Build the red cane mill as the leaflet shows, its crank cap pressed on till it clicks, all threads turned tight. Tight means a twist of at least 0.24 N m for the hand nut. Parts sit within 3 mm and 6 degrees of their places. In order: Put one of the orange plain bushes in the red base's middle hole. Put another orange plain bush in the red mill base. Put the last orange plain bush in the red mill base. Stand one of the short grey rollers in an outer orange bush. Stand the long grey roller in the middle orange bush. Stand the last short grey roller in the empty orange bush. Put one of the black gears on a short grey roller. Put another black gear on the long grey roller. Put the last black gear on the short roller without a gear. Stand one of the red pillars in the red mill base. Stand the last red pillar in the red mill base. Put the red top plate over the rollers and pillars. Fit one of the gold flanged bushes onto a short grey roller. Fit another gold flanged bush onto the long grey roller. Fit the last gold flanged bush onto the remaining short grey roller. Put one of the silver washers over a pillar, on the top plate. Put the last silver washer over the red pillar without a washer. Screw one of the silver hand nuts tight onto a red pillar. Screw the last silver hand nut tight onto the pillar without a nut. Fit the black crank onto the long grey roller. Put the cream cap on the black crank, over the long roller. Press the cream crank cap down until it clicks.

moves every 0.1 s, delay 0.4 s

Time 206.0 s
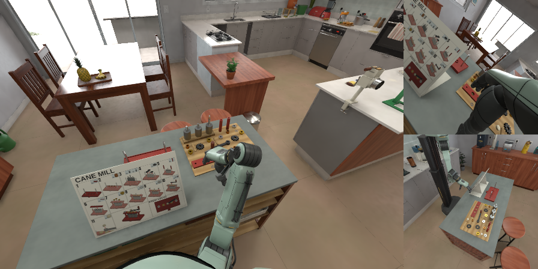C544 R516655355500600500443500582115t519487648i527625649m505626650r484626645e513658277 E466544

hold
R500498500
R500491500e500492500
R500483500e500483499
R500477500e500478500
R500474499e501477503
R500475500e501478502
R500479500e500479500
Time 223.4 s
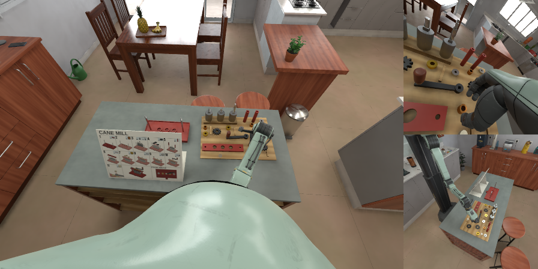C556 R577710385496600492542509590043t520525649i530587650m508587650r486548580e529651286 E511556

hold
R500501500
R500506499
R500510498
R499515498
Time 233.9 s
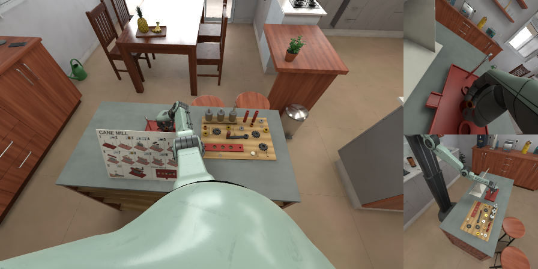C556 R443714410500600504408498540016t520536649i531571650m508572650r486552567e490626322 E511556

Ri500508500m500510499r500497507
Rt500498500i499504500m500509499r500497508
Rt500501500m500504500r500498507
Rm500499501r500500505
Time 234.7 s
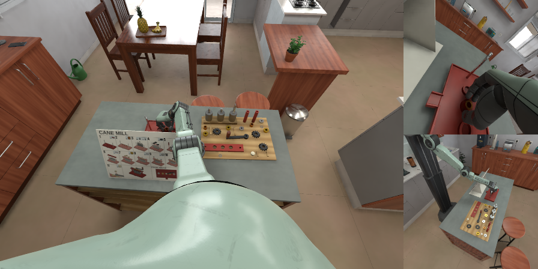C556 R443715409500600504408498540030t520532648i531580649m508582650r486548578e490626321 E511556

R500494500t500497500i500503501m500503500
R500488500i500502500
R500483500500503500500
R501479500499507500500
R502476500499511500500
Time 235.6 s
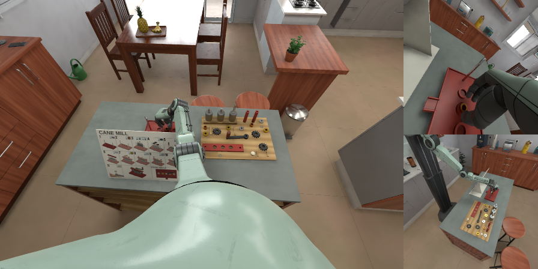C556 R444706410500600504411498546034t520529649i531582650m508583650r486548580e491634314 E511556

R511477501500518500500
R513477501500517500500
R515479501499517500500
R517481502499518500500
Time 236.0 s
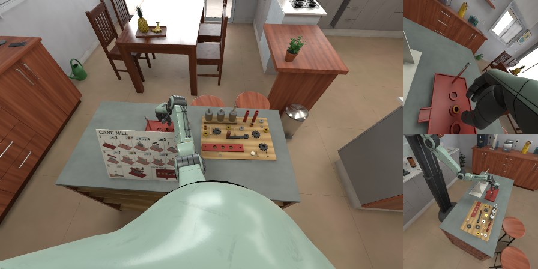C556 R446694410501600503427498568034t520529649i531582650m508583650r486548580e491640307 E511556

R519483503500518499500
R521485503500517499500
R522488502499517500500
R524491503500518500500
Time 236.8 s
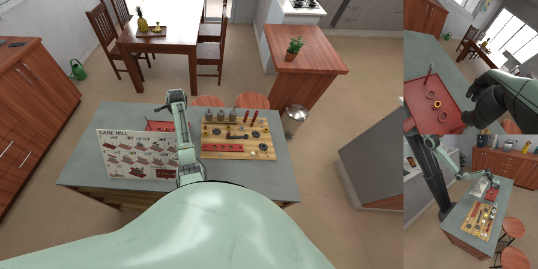C556 R461679412501600502470499595034t520529649i531582650m508583650r486548580e493644302 E511556

R525502502500518500500
R525505502500517500500
R525507502500517499500
R524509503500517499500
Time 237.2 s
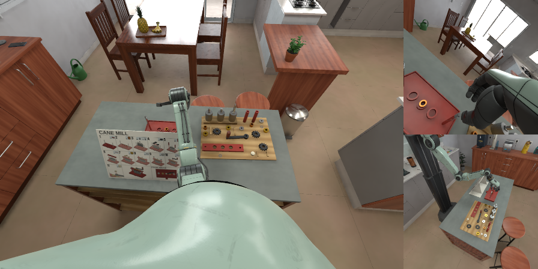C556 R474677413501600501501499600034t520529649i531582650m508583650r486548580e494644302 E511556

R524510503500518500500
R523512502500518500500
R522514502500517500500
R520516502500517500500
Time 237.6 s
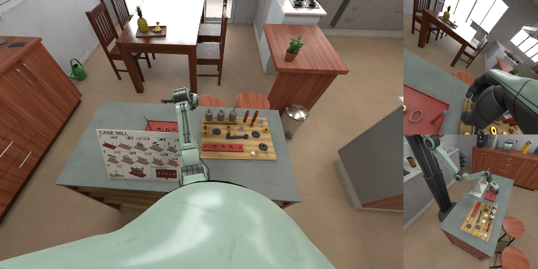C556 R485679414501600500528499596034t520529649i531582650m508583650r486548580e496644302 E511556

R519517502500518500500
R517519502500518499500
R515521502500518499500
R513522502500518500500
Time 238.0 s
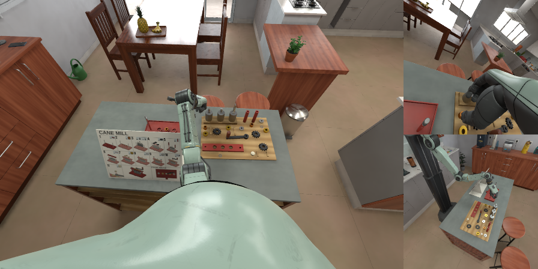C556 R495685416500600500553500585034t520529649i531582650m508583650r486548580e496643304 E511556

R511523501500517500500
R509524501500515500500
R507527500500512500500
R504525500501507500500
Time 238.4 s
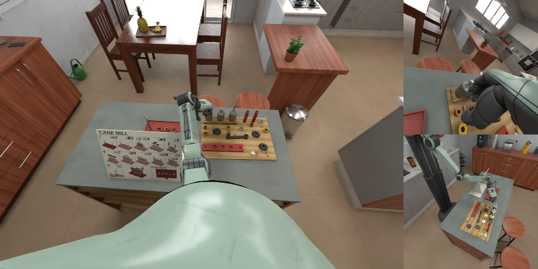C556 R502694417500600500575500567034t520529649i531582650m508583650r486548580e496639309 E511556

R501519500501503500500
R500511499
R500504500
hold
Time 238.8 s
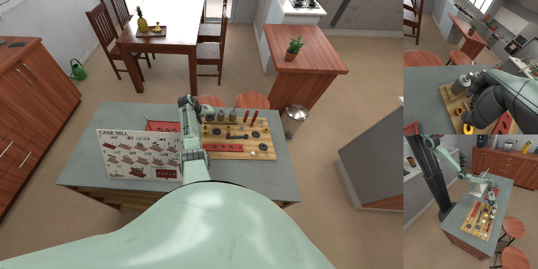C556 R506705417500600499587501549034t520529649i531582650m508583650r486548580e495634315 E511556

hold
hold
hold
R500505500
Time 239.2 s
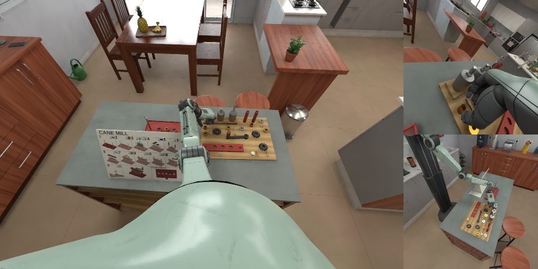C556 R506710417500600500588500548034t520529649i531582650m508583650r486548580e495633316 E511556

R501511499
R501514499
R500516500
R500514500
R500510500
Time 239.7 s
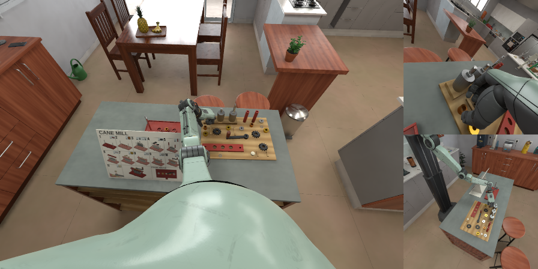C556 R506711417500600500588500548034t520529649i531582650m508583650r486548580e495633316 E511556

R500505500
hold
hold
hold
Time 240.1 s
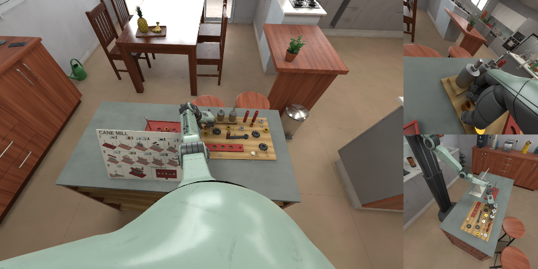C556 R506717417500600500588500548034t520529649i531582650m508583650r486548580e495631318 E511556

hold
R501501500
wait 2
Rt500504499i500499500m500499500
Rt500507500i500496500m500496500
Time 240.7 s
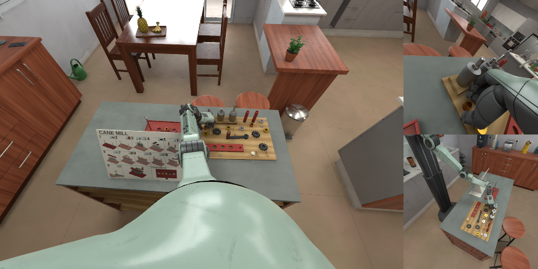C556 R507718417500600500588500548034t520529649i531582650m508582650r486548580e495630319 E511556

Rt500506500i500496500m500496500
Rt500504500i500495500m500496500
Rt500504500i500495500m500496500
Rt500504500i500495500m500496500
Rt500504500i500495500m500496500
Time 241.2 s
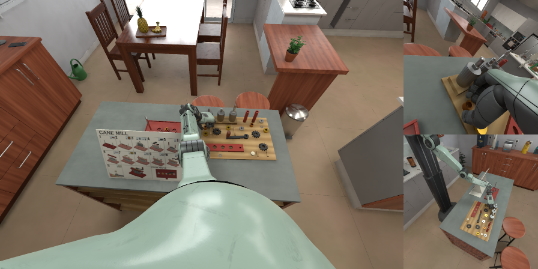C556 R507719417500600500588500548026t520534649i531580650m508579649r486548580e495630319 E511556

Rt500501500i500499500m499500500
Rt501515495i499494497m499494497r500500498
Rt503530488i498487495m499488494r500500496
Rt505539483i497481493m499482492
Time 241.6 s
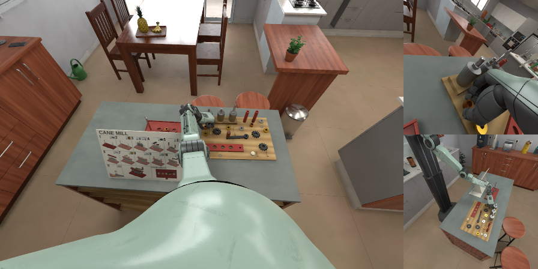C556 R507719417500600500588500548018t520538649i531575650m508575650r486548580e495630319 E511556

Rt504535484i497480493r500500496
Ri496479492r500500497
Rr500501497
Rr500501497
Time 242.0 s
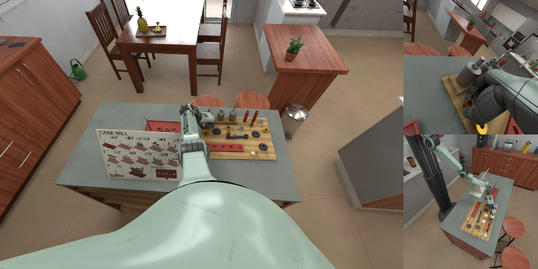C556 R507719417500600500588500548013t520542648i531574650m507574649r486548577e495630319 E511556

hold
Rr500501497
hold
R500499500i497478491m501484492r500501497
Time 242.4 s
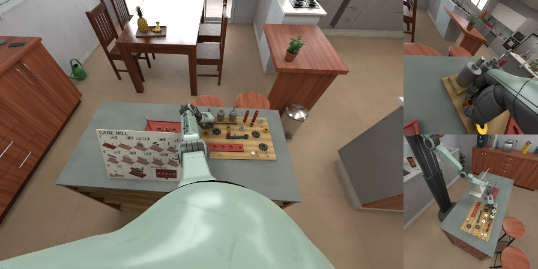C556 R507719417500600500588500548011t520543648i531575650m506572649r486549573e495630319 E511556

hold
hold
hold
R500494500t502528489i495482494m499487494r500501499
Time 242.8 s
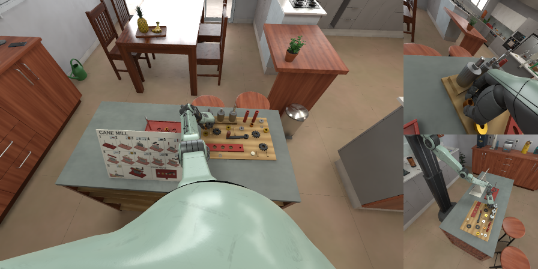C556 R507719417500600500588500548011t520543648i531575650m506572649r486550569e495630319 E511556

R500487500t501523491i495485495m500489495
R500476500m500489495
R500466500i497484494
R498462501499495499500t502525490i497483494
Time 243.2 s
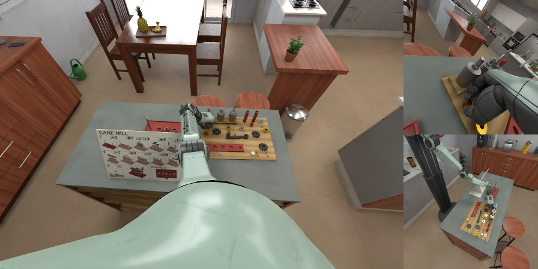C556 R507718417500600500588500548011t520543648i533574650m508572649r486551568e495630319 E511556

R496463502499490500500t502529488i497481493m500486494
R494467505500486500500t503532486i496479492m499485493
R492470508500483500500t503534485m499484492
R487474510500482500500i496478492
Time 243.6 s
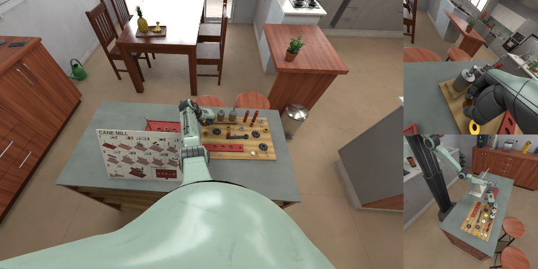C556 R507706417500600500587500549012t520542648i531574650m508573649r486552567e495635314 E511556

R483477512500481500500i496478491m500484492
R480481513500481500500
R477484513500482500500
R474489513500482501500
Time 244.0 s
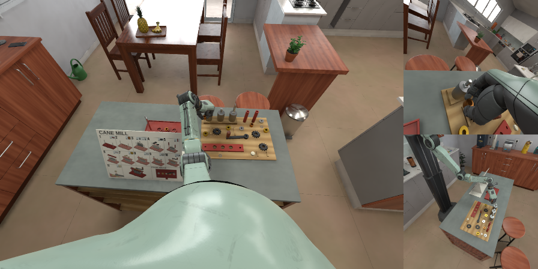C556 R504693419500600500576500565012t520542648i531574650m507572649r486552567e496638311 E511556

R473492512500482501500
R472496511501482501500
R471498509501482501500
R470501507500482500500
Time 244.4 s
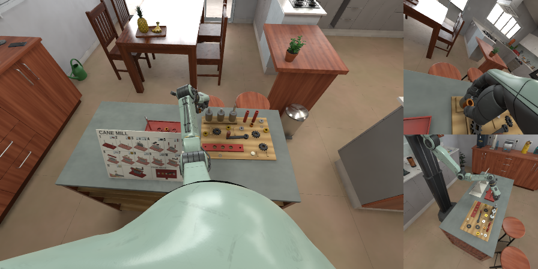C556 R493684425501600500551500586012t519542648i532573650m507572649r486552567e495636313 E511556

R470504505500482500500
R470506503500481501500
R470507501500481501500
R470509499501482501500
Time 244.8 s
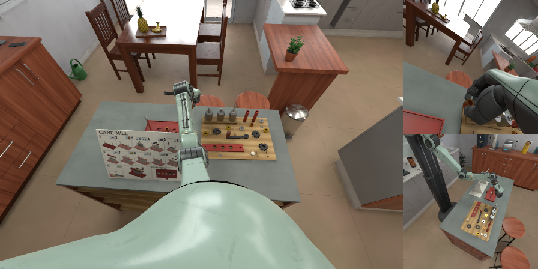C556 R481682430500600500525500597012t519542648i532573650m507572649r486552567e493633315 E511556

R471510497501482501500
R472512495500482501500
R473512493500482501500
R474513491500482500500
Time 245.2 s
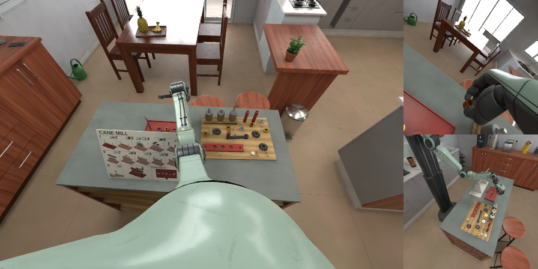C556 R467685431500600500496500600012t519542648i532573650m507572649r486552567e491631317 E511556

R474514490500482500500
R475514488500482501500
R477515486500482501500
R478515485500481501500
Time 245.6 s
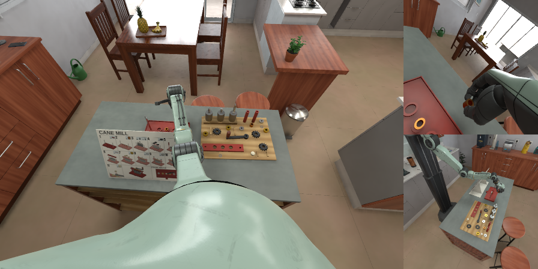C556 R455690428500600500468500595012t519542648i532573650m507572649r486552567e489630317 E511556

R478515484499481501500
R479516483499482500500
R481516482500483500500
R483517480500486501500t505534485i495478491
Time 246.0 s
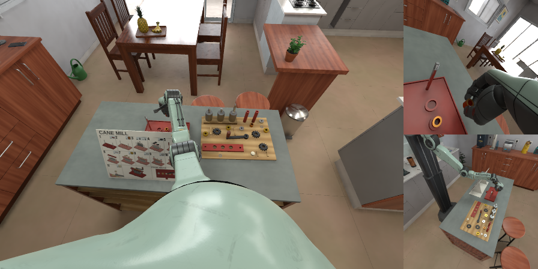C556 R445696423500600500446500584012t519542648i532573650m507572649r486552567e487629318 E511556

R485518481500491501500
R490516487500495500500
R496512494
R499507499
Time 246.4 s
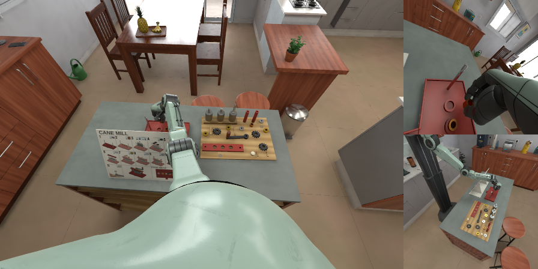C556 R435704415500600500422500563012t519542648i531574650m507572649r486552567e485628318 E511556

R500503500
hold
R501501500
hold
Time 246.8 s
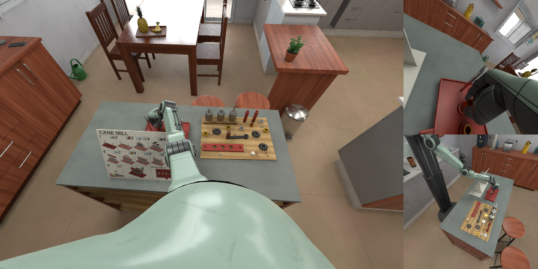C556 R431711410500600500418500558012t519542648i529574650m506572649r486552567e483628318 E511556

R500500500
hold
hold
R502500500500498502500
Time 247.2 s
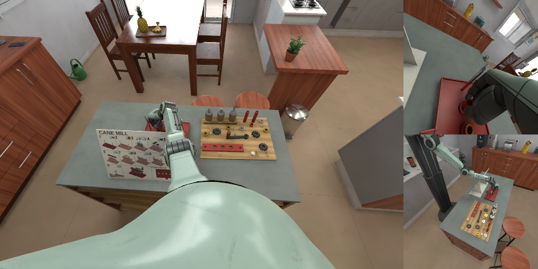C556 R431711410500600500418500558012t519542648i529574650m506572649r486552567e483628319 E511556

R503501500500497503500
R502503500
R500503500
R500503500t503534485
R499502501
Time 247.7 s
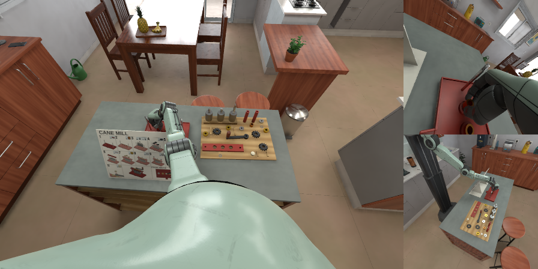C556 R431712410498600500417499556012t519542648i529574650m506572649r486552567e484627319 E511556

R499501500
hold
R501500498
hold
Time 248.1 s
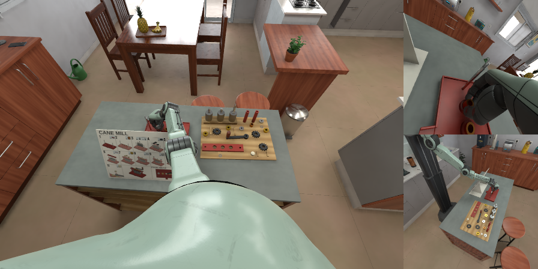C556 R431713410498600500417498556012t519542648i529574650m506572649r486552567e484625321 E511556

R501500500
R501500501
R500500501
R499500501
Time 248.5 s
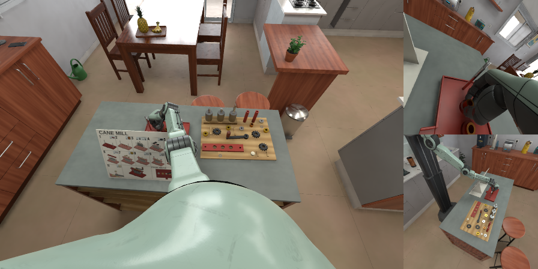C556 R431713410497600500417498556012t519542648i529574650m506572649r486552567e484626320 E511556

R499502500
R500504499
hold
hold
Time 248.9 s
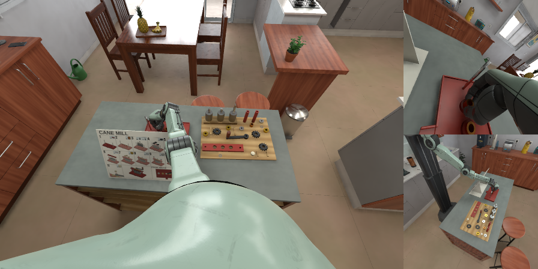C556 R431713410497600500417498556012t519542648i529574650m506572649r486552567e484625321 E511556

hold
Rt501517494i499488496m501492496
Rt500499500i500499500m500499500
Ri500501500m500501500
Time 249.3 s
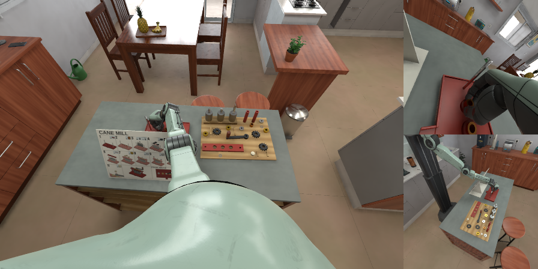C556 R431714410497600500417498556012t519542648i529574650m506572649r486552567e484625321 E511556

hold
Rt500501500i499501500m500501500
Rt500500499i499501500m500501500
Rt500496500i499504500m500505500r500500501
Rt500493500i500505499m501508500r500498506
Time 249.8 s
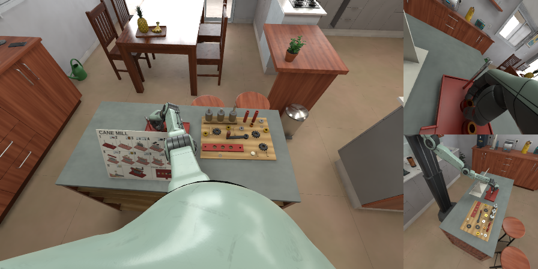C556 R431714410497600500417498556016t519539648i530576650m506573649r486552567e484625321 E511556

Ri501504499
Ri501501500m501502501r500499506
Rt501500500i501498500r500499507
Rm501498500
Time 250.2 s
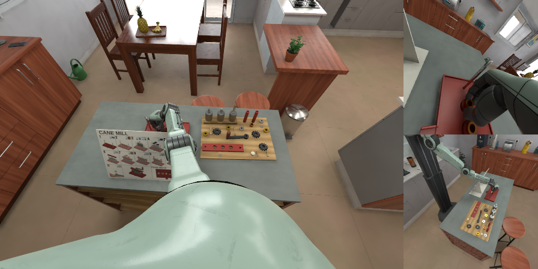C556 R431714410497600500417498556022t519537648i529579650m506577649r486551567e484625321 E511556

Rr500499504
hold
hold
R500495500
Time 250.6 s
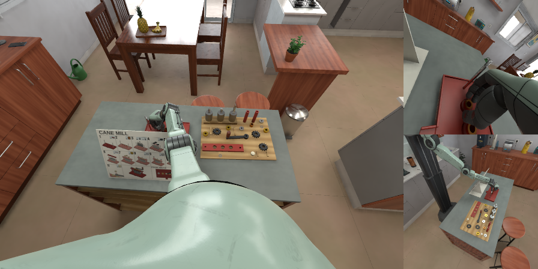C556 R431714410497600500417498556030t519532648i530581650m508581650r486549575e484625321 E511556

R501488500
R507483500500502500500
R513479501500504500500
R518476501500507500500
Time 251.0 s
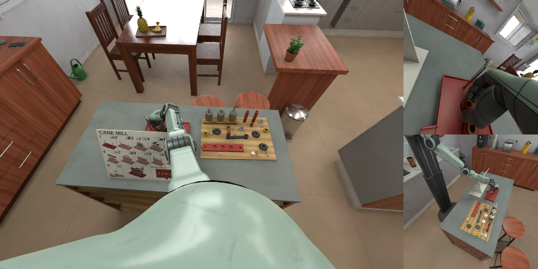C556 R431714410497600500417498556028t519533648i530580650m508580650r486548579e484625321 E511556

R522474502500511500500
R525473502499513500500
R528470502499515500500
R532467502500516500500
